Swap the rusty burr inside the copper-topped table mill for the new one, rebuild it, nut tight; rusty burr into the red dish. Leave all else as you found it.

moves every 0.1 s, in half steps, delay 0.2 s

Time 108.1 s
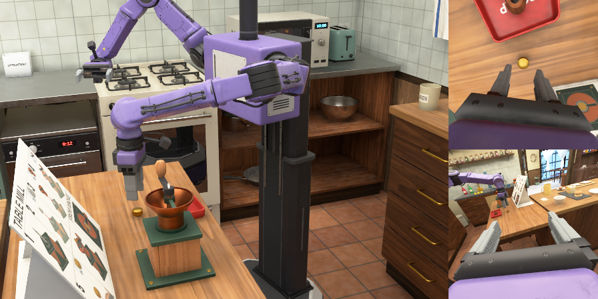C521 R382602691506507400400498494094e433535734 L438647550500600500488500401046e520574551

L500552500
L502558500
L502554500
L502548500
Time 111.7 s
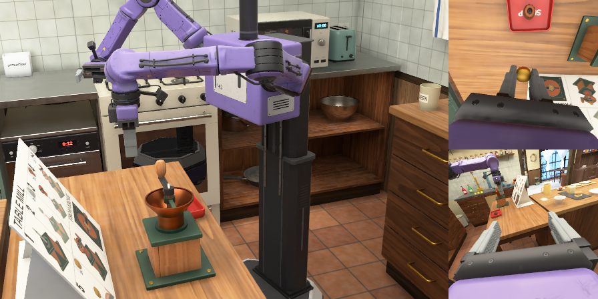C521 R382602691506507400400498494094e433535734 L438615549500600500519500402028e522561554

L550430399500458500500
L558462382500462500500
L563484375500464498500
L565496373500466498500
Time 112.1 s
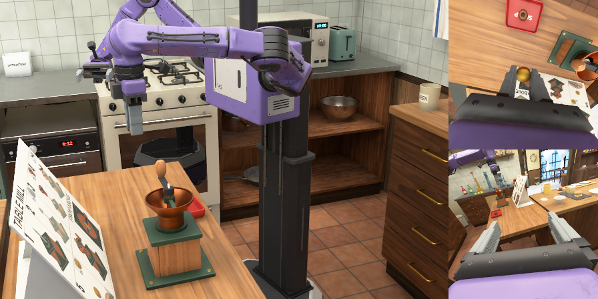C521 R382602691506507400400498494094e433535734 L444599537500600500542500409028e525555556

L565502373500466498500
L565504371498468500500
L563506373498468500500
L560524380498468500500
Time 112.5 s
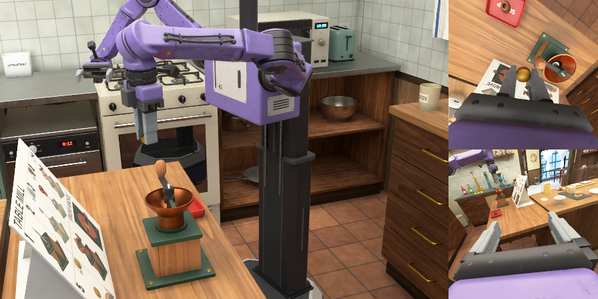C521 R382602691506507400400498494094e433535734 L455598516500600501559501419028e528556554

L553546393498468500500
L540560418498472498500
L527560444498478498500
L514542470
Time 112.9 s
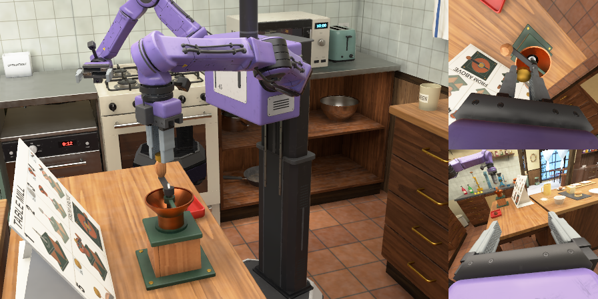C521 R382602691506507400400498494094e433535734 L465604495500600501574501433028e525562553

L506522487498494500500
hold
hold
hold
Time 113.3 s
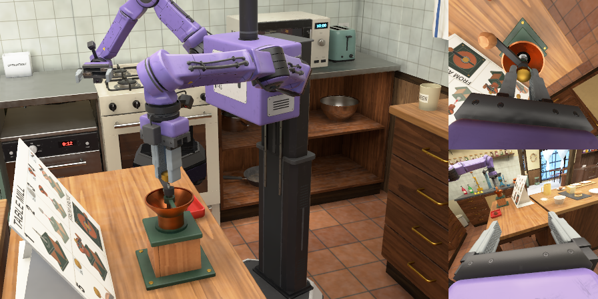C521 R382602691506507400400498494094e433535734 L467609491500600500578500437028e524565552

hold
L500504500
L500506502
L500510502
L500512500
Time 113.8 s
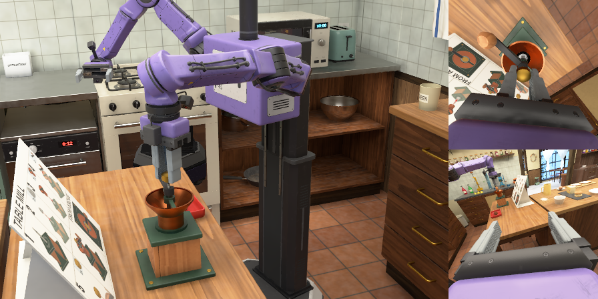C521 R382602691506507400400498494094e433535734 L467610491500600500578500437028e525565552

L500514500
L500514500500508500500
L500510500500546500500
L500506500500590500500
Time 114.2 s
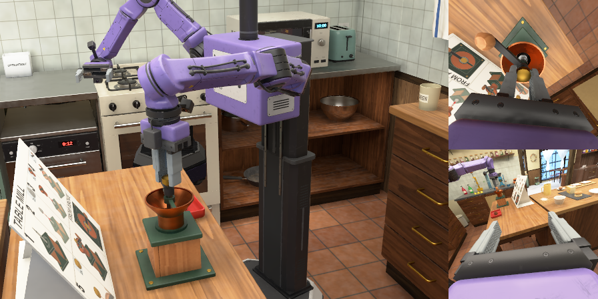C521 R382602691506507400400498494094e433535734 L467612491500600500578500437028e525566551

L500502500500624500500
L500502500500640500500
L500502500500646500500
L500502500500646500500
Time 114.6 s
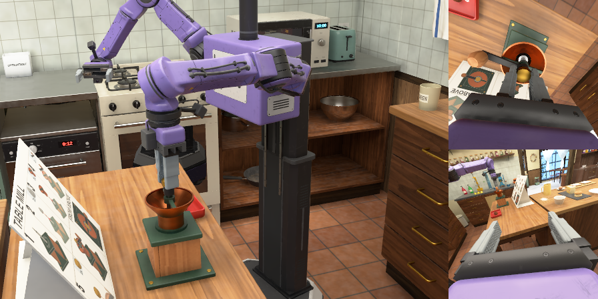C521 R382602691506507400400498494094e433535734 L467612491500600500538500408028e525566551

L500502500500646500500
L500502500500646500500
L500502500500646500500
L500502500500646500500
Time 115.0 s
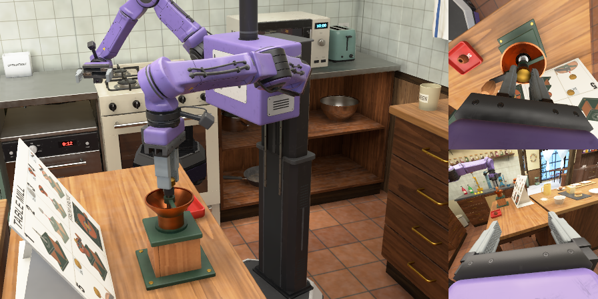C521 R382602691506507400400498494094e433535734 L467612491500600500457500410028e525566551

L500502500500646500500
L500502500500648500500
L500502500500648500500
L500502500500648500500
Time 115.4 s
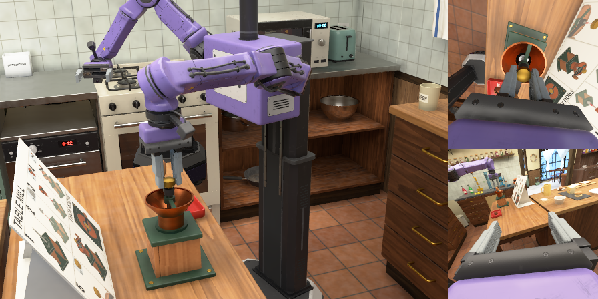C521 R382602691506507400400498494094e433535734 L467613491500600500402500481028e525565552

L500502500500646500500
L500500500500646500500
L500500500500646500500
L500502500500646500500
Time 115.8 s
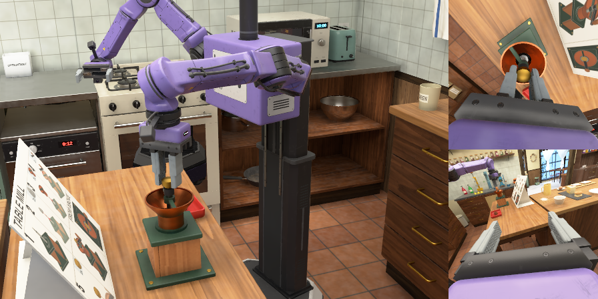C521 R382602691506507400400498494094e433535734 L467613491500600500415500552028e525565552

L500502500500646500500
L500502500500646500500
L500502500500646500500
L500500500500646500500
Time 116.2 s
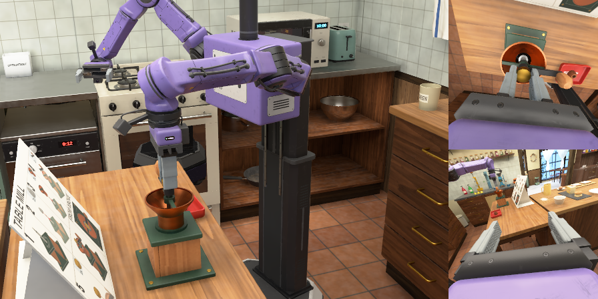C521 R382602691506507400400498494094e433535734 L467613491500600500492500600028e525565552

L500500500500646500500
L500502500500648500500
L500502500500648500500
L500502500500640500500
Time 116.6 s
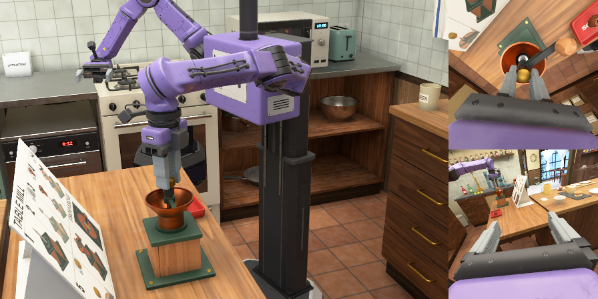C521 R382602691506507400400498494094e433535734 L467613491500600500560500580028e525565552

L500502500500600500500
hold
L500500500500520500500
hold
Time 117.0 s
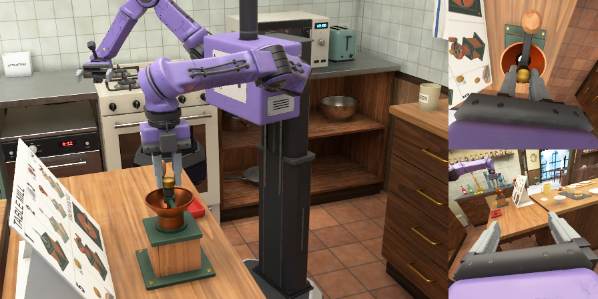C521 R382602691506507400400498494094e433535734 L467613491500600500598500521028e525565552

hold
hold
L500502500500500500511
hold
hold
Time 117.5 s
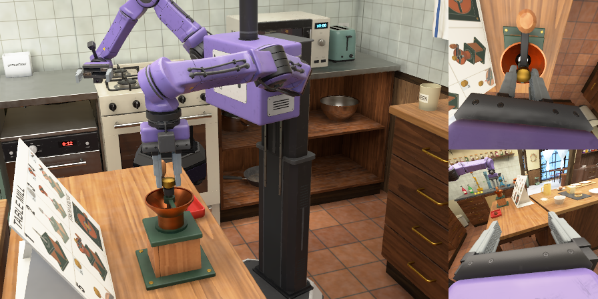C521 R382602691506507400400498494094e433535734 L467613491500600500599500516028e525565552

hold
L500498500500476500500
L500498500500430500500
L500498500500390500500
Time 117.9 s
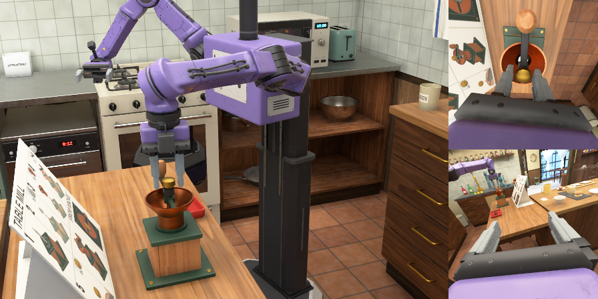C521 R382602691506507400400498494094e433535734 L467613491500600500599500517039e525565552

L500500500500366500500
L500500500500356500500
L500500500500354500500
L500500502500354500500
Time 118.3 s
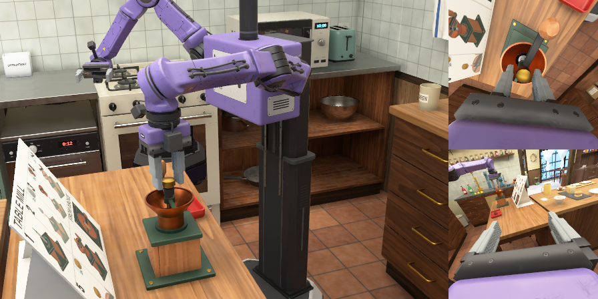C521 R382602691506507400400498494094e433535734 L467613491500600500579500561039e525565552

L500500502500354500500
L500500500500354500500
L502498500500354500500
L500498500500354500500
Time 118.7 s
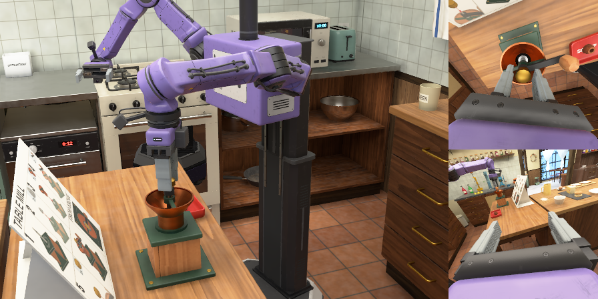C521 R382602691506507400400498494094e433535734 L467613491500600500507500600039e525565552

L500500500500354500500
L500500500500354500500
L500500500500354500500
L500500500500354500500
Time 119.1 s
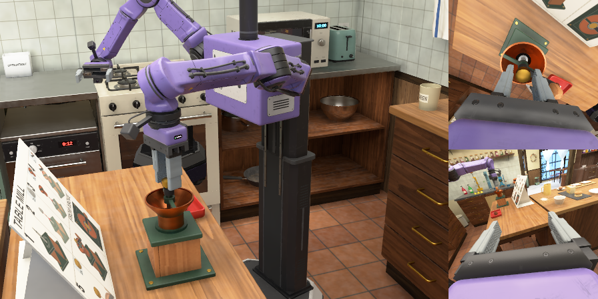C521 R382602691506507400400498494094e433535734 L467613491500600500431500572039e525565552

L500500500500354500500
L500500500500354498500
L500500500500354498500
L500500502500352500500
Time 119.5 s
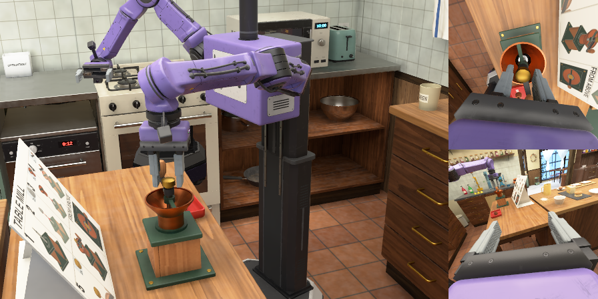C521 R382602691506507400400498494094e433535734 L467613491500600500400500497039e525566551

L500500502500352500500
L502498500500354500500
L502498500500354500500
L500500500500354500500
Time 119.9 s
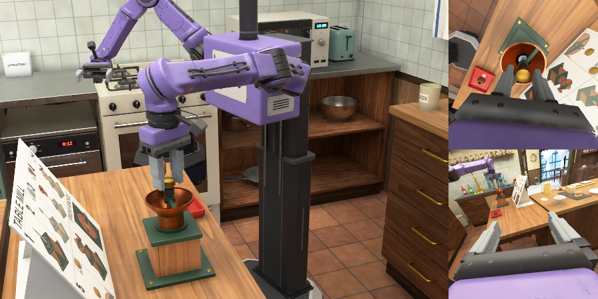C521 R382602691506507400400498494094e433535734 L467613491500600500436500423039e526566551

L500500500500354500500
L500500502500354500500
L500500500500354500500
L500500500500378500500
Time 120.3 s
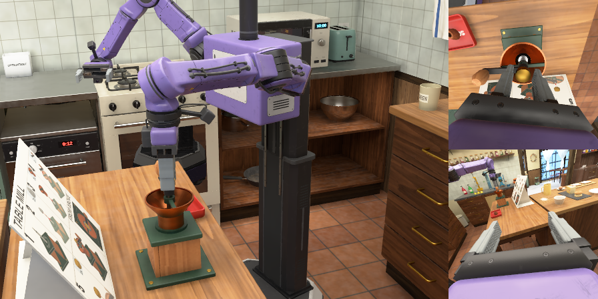C521 R382602691506507400400498494094e433535734 L467613491500600500514500401039e526566551

L500500500500424500500
hold
hold
L500498500500498500461
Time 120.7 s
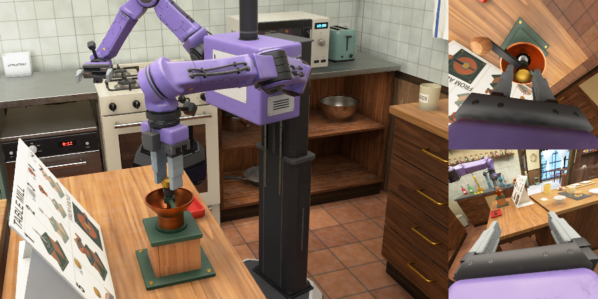C521 R382602691506507400400498494094e433535734 L467613491500600500575500434039e525567551

hold
hold
hold
L500500500500524500500
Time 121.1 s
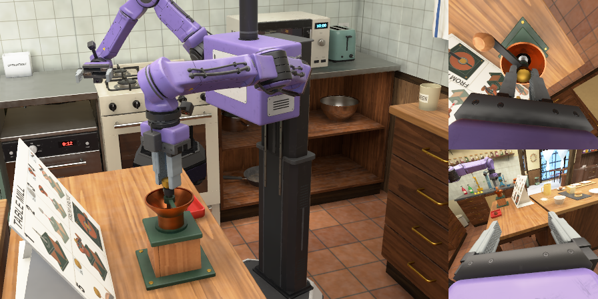C521 R382602691506507400400498494094e433535734 L467613491500600500578500437028e525567551

L500500500500568500500
L500500500500610500500
L500500500500634500500
L500500500500644500500
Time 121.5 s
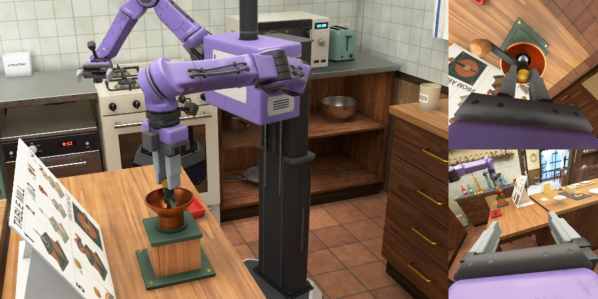C521 R382602691506507400400498494094e433535734 L467613491500600500563500422028e525567551

L500500500500646500500
L500500500500646500500
L500500500500646500500
L500500500500646500500
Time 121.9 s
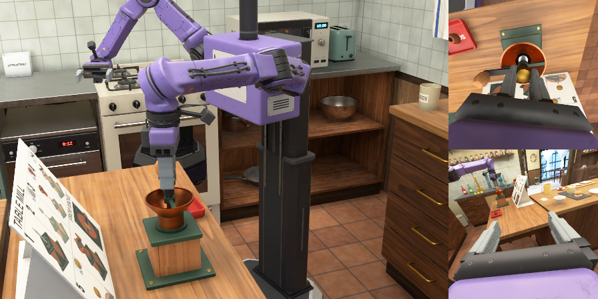C521 R382602691506507400400498494094e433535734 L467613491500600500487500401028e526566551

L500500500500646500500
L500500500500646500500
L500500500500646500500
L500500500500646500500
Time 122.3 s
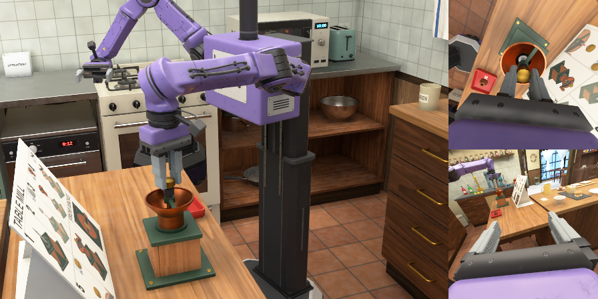C521 R382602691506507400400498494094e433535734 L467613491500600500418500443028e526566551

L500500500500648500500
L500500500500648500500
L500500500500646500500
L500500500500646500500
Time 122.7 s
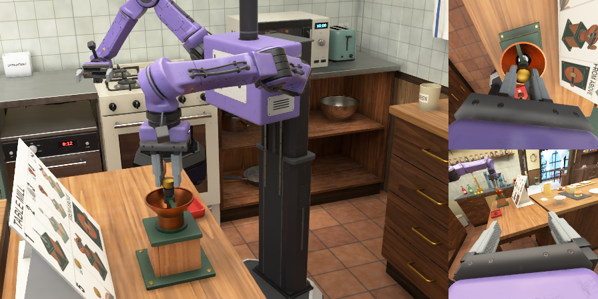C521 R382602691506507400400498494094e433535734 L467613491500600500403500523028e525566551

L500500500500646500500
L500500500500646500500
L500500500500646500500
L500500500500646500500
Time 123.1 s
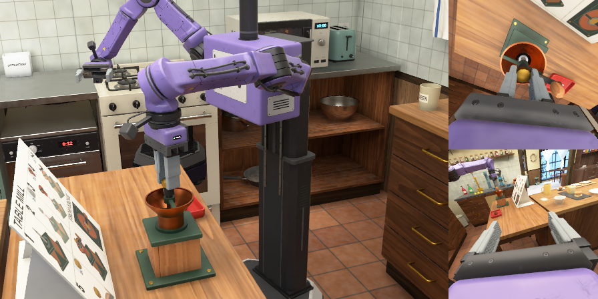C521 R382602691506507400400498494094e433535734 L467613491500600500452500588028e525565552

L500500500500646500500
L500500500500646500500
L500500500500648500500
L500500500500648500500
